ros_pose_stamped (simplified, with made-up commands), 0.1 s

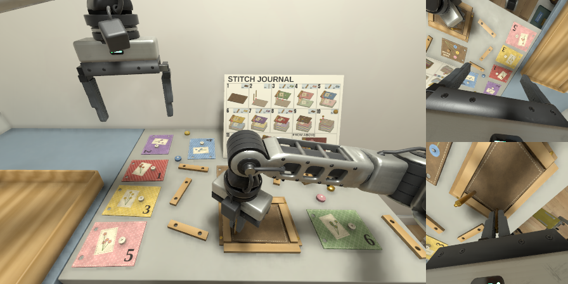R 352 -108 52, 0 0 -100, -75 -66 0, 7. L 465 74 296, 0 0 -100, 0 100 0, 110. Base. Head -10 36. Camera 127 -15 452, 80 -14 -58, -17 -99 0
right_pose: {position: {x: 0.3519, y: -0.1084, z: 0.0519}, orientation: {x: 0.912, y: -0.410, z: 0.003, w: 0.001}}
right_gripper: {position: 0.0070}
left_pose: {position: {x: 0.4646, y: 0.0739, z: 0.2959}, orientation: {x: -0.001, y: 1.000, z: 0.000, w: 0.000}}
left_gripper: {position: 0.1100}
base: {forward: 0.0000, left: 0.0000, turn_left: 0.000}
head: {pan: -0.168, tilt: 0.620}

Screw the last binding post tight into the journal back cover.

right_pose: {position: {x: 0.3518, y: -0.1084, z: 0.0519}, orientation: {x: 0.829, y: -0.560, z: 0.002, w: 0.001}}
right_gripper: {position: 0.0000}
left_pose: {position: {x: 0.4645, y: 0.0738, z: 0.2961}, orientation: {x: 0.000, y: 1.000, z: 0.000, w: 0.000}}
